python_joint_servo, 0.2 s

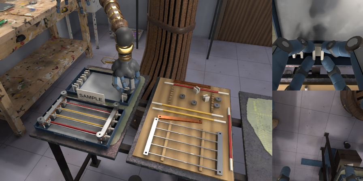R joints 84 65 -101 133 64 -100 -41, 462 -354 237, 0 0 -100, 0 100 0, 195, tips 0 -110 179, 109 0 179, 0 109 179, -109 0 179. L joints -42 62 112 102 -57 -76 11, 572 363 44, 0 0 -100, -18 -98 0, 27, tips 0 24 177, 22 1 177, 0 -23 177, -24 1 177. Torso joints 490. Camera 1049 1027 730, -48 -59 -65, -77 63 -1
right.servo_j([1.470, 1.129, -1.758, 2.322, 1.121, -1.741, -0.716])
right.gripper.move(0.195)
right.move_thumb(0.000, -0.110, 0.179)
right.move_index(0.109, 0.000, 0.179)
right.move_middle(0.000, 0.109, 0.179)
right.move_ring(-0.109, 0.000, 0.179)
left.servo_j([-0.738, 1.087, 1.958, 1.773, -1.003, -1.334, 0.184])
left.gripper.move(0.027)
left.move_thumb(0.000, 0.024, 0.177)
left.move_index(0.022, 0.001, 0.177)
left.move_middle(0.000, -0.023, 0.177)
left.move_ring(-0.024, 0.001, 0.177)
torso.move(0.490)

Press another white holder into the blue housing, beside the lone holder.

right.servo_j([1.468, 1.129, -1.756, 2.320, 1.122, -1.742, -0.715])
left.servo_j([-0.732, 1.086, 1.973, 1.757, -1.000, -1.314, 0.185])
left.gripper.move(0.011)
left.move_thumb(0.000, 0.009, 0.169)
left.move_index(-0.002, 0.001, 0.163)
left.move_middle(-0.002, 0.000, 0.164)
left.move_ring(0.001, 0.000, 0.162)
